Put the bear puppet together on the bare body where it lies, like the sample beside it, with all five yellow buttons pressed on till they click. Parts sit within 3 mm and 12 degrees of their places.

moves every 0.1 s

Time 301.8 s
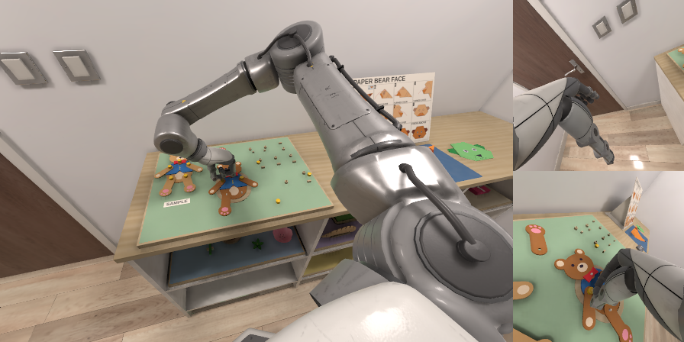C542 R474613362500600500588500547000t518543623i519557625m507547580r490543571e525523357 L354542277500600500558500418104t509510633i525388635m506387635r489387631e355546187 E465542

R501506500t502516493i503485491m500500496r500500497
R501505500t501510496i502490495r500500497
R501504499t500502500i500497499m500500497r500500497
R502504499t500501500i499499499m500500497r500500497
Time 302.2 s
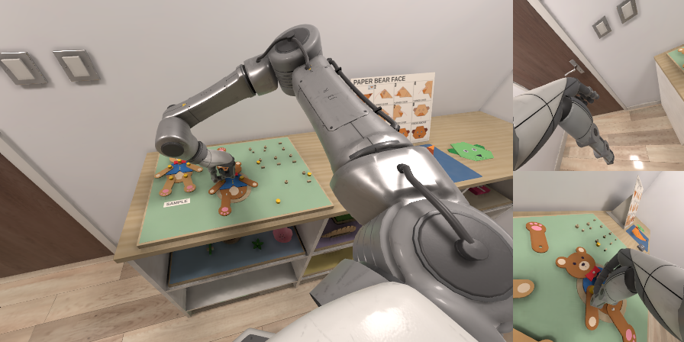C542 R474615362500600500588500547000t519545622i521556623m507547576r490544568e525524358 L354542277500600500558500418104t509510633i525388635m506387635r489387631e355546187 E465542

R502505499i499499499m500500497r500500497
R502506499t500502499m500500497r500501498
R502508499499500500500t502508497i502493497m500500499
R502509500t503515494i503486493m500501499
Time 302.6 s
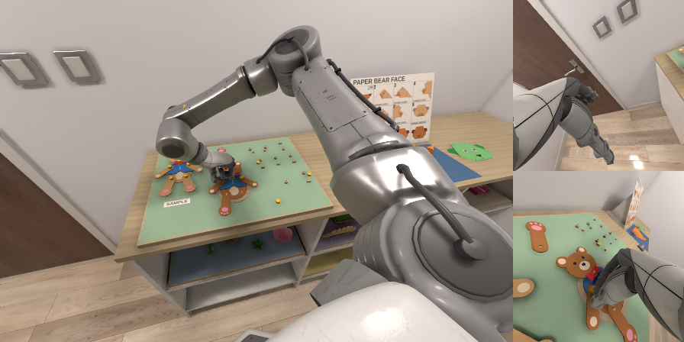C542 R474615362500600501588500547000t519544621i520556622m507547573r490544565e525525358 L354542277500600500558500418104t509510633i525388635m506387635r489387631e355546187 E465542

R501510499t504518492i503483490m500501498r500501498
R501511499m500500497
R501511499i503484492m500500497r500501497
Rt502518494m500501498
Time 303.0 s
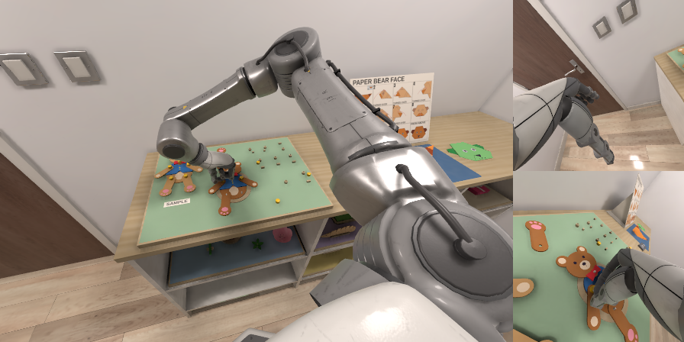C542 R474616363500600501588500547000t519545620i520555620m507548570r489545563e524525358 L354542277500600500558500418104t509510633i525388635m506387635r489387631e355546188 E465542

Rt499496503i499504504m500499511r500498509
Rt499499503i499500504
hold
hold
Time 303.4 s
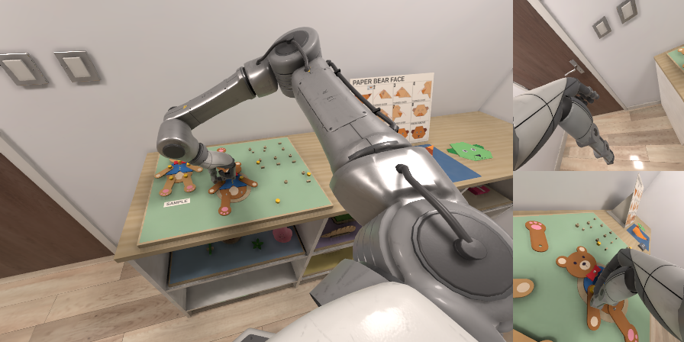C542 R474616363499600501588500547000t519545620i520555621m507546580r490543571e525525359 L354542277500600500558500418104t509510633i525388635m506387635r489387631e354546188 E465542

Rt500500502
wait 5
Rt500499501i500501502
Rt500506498i501494498m500500497r500500498
Rt501513495i502488494r500500497
Rt501515494i502486493m500500496r500500497
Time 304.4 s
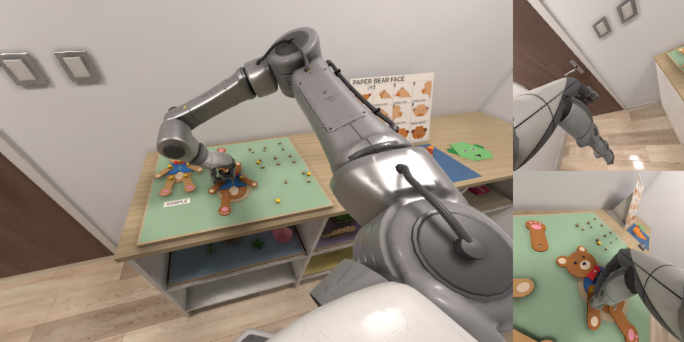C542 R474616363499600501588500547000t519544619i521554620m507547577r490544569e525525359 L354542277500600500558500418104t509510633i525388635m506387635r489387631e355546188 E465542

Rt501515495m500500497r500500497
Rt501515495m500500497r500500497
Rt501515496m500500497r500500497
Rt501514496m500500497r500500497
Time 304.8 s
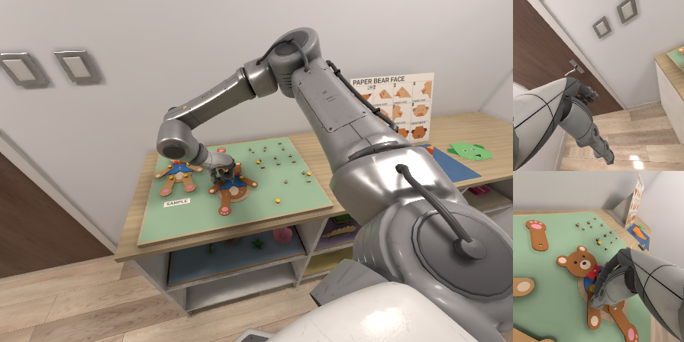C542 R474616363499600501588500547000t519545619i521554620m507547573r490544565e525525359 L354542277500600500558500418104t509510633i525388635m506387635r489387631e355546188 E465542

Rt501514496m500500497r500501497
Rt501514496m500500497r500501497
Rt501514496m500500497
Rt501514496m500501498r500501498
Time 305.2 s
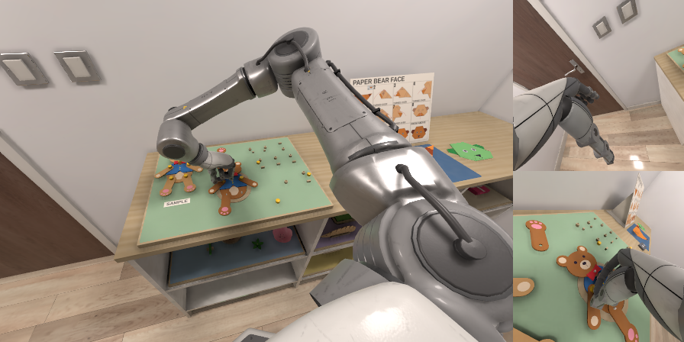C542 R474616363499600501588500547000t519545619i521554620m507547569r490545562e525525359 L354542277500600500558500418104t509510633i525388635m506387635r489387631e355546188 E465542

R502508500t501514496m500501498
R502503500t501514496m500501499r499502499
R502497500t501513496i501488494m500501499
R502487500t499503499i499498498m500500503r500499503
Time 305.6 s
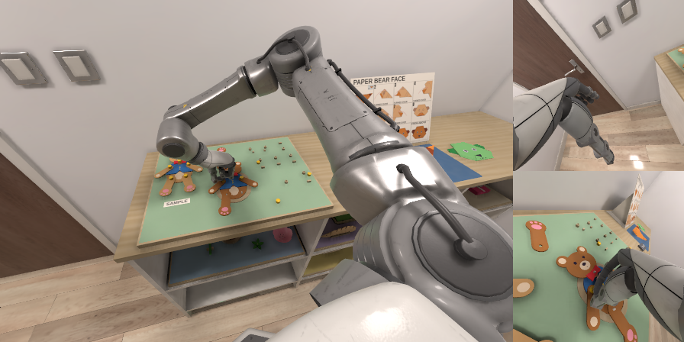C542 R474615362500600500588500547000t519544621i521555621m507548568r489547560e525525358 L354542277500600500558500418104t509510633i525388635m506387635r489387631e355546187 E465542

R501479499500502500500t497487501i497514502m500499506r500499506
R501477498500510500500t496479501i496524502m500497509r501497508
R501481499500518500500t497480502m500500509r500498507
R501487501500524500500r500499505e494497498
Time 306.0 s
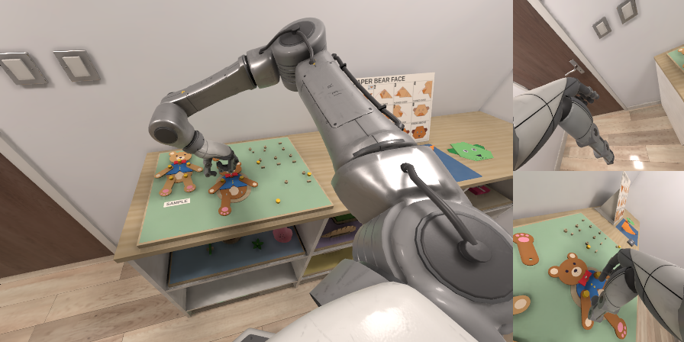C542 R474606362500600500595500531022t515524622i517578623m507547579r489543570e526522357 L354541277500600500558500418104t509510633i525388635m506387635r489387631e355546187 E465542

R501491501500526500500e491493496
R501493500501524500500t500499500e493496497
R501495500501523500500e496503500
R501498500500525501500
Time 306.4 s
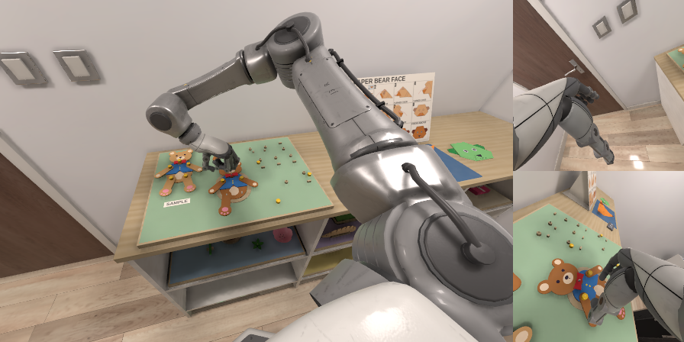C542 R474604362500600501600500495025t515522622i517579623m507547580r489544571e524520356 L354541277500600500558500418104t509510633i525388635m506387635r489387631e355546187 E465542

R502499501499529501500
R502500501499534500500
R501500501500538500500
R501500500500541501500
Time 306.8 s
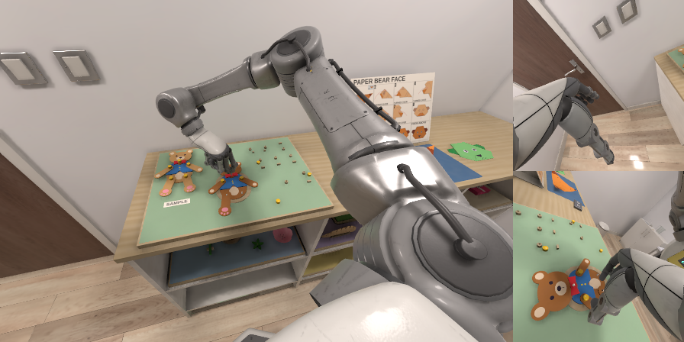C542 R474604362500600501585500447025t515522622i517579623m507547580r489544571e526525358 L354542277500600500558500418104t509510633i525388635m506387635r489387631e355546187 E465542

R502500500500542501500
R502500500499542501500e519509505
R502500501499541501500
R501500501500541501500
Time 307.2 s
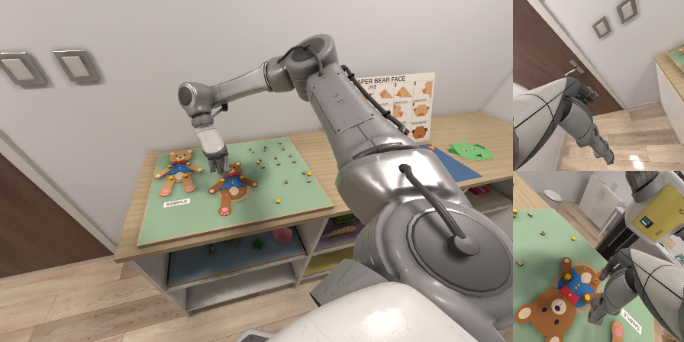C542 R474604363501600501539500408025t515522622i517579623m507547580r489544571e535528360 L354542276500600500558500418104t509510633i525388635m506387635r489387631e355546187 E465542

R501500500500541501500
R502500499499542501500
R502499500500542501500
R502500500500542501500
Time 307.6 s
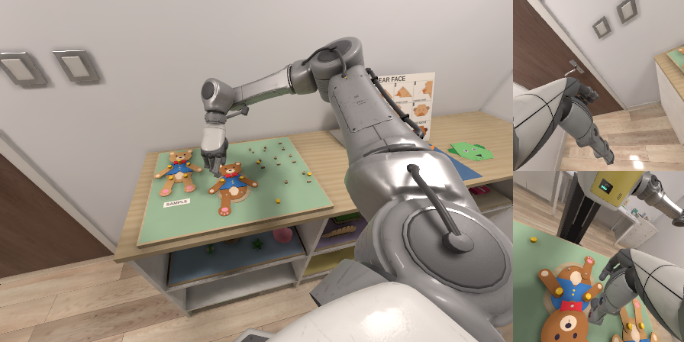C542 R474604363501600500479501402025t515522622i517579623m507547580r489544571e549529361 L354541276500600500558500418104t509510633i525388635m506387635r489387631e355546187 E465542

R501499501500542502500
R500499503500542502500
R498499509500541501500
R496500519500541501500
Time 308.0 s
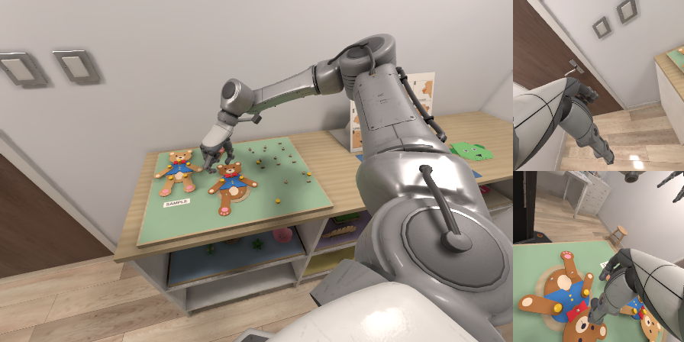C542 R473604366501600499427500432025t515522622i517579623m507548580r489544571e563528359 L354541277500600500558500418104t509510633i525388635m506387635r489387631e355546187 E465542

R493500531501542501500
R489500544501542501500
R487499552501541501500
R486499555501539501500
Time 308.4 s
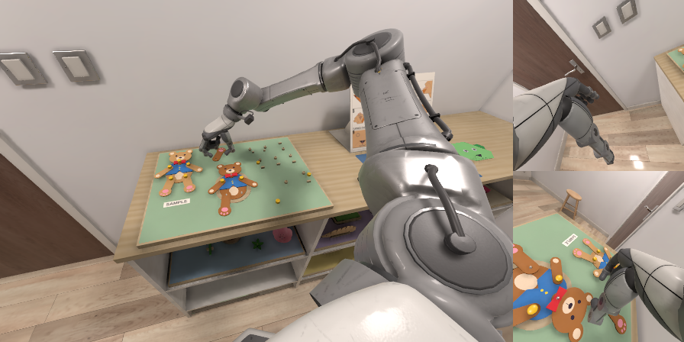C542 R468604385500600498401500485025t515522622i517579623m507548580r489544571e566526358 L354542277500600500558500418104t509510633i525388635m506387635r489387631e355546187 E465542

R487500551502535500500
R489503542502528500500
R492506532502520500500
R495509520502511500500
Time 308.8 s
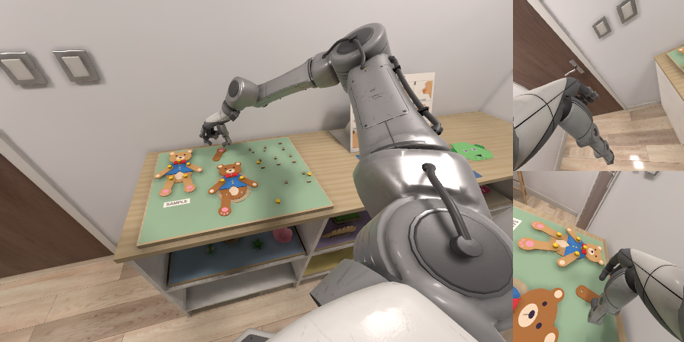C542 R464606402500600498402501522025t515522622i517579623m507548580r489544571e559524359 L354542277500600500558500418104t509510633i525388635m506387635r489387631e355546187 E465542

R498509511502505500500
R500506504
hold
hold
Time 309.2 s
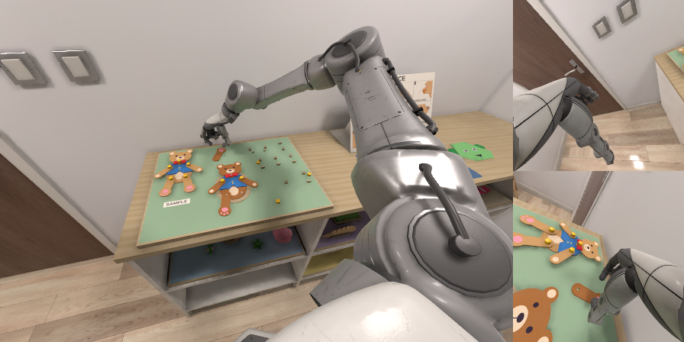C542 R463609404500600499403500525025t515522622i517579623m507548580r489544571e556525359 L354542276500600500558500418104t509510633i525388635m506387635r489387631e355546187 E465542

hold
hold
R500499499
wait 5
R500505499t500503500i500497500
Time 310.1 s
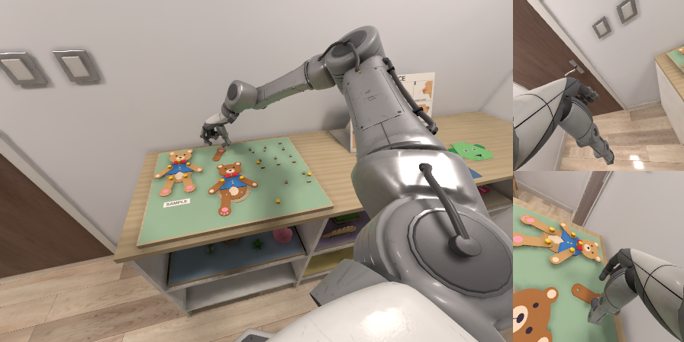C542 R463609404500600500403500524025t515522622i517579623m507548580r489544571e556525359 L354542277500600500558500418104t509510633i525388635m506387635r489387631e355546187 E465542

R500511498501500501500m500500499r500500499
R500515498t500501500i500499500m500499500r500500501
R500514499t500501500i500499500r500500501
R500513499
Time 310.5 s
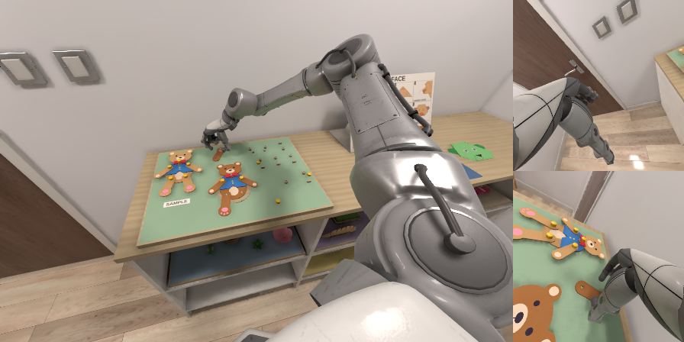C542 R462615404499600500403499524021t515525622i517576623m507547580r489544572e556528360 L354542277500600500558500418104t509510633i525388635m506387635r489387631e355546187 E465542

R500512499
R501512499
R501510499
R501506499
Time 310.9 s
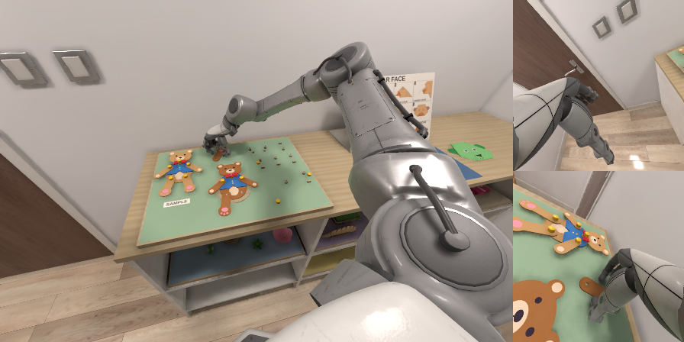C542 R463620403499600500403499524020t515525622i517576623m507547580r489544572e556532361 L354542277500600500558500418104t509510633i525388635m506387635r489387631e355546187 E465542

hold
R501500500
Rt500503500i500497500
Rt501505500i501496500
Ri501496500
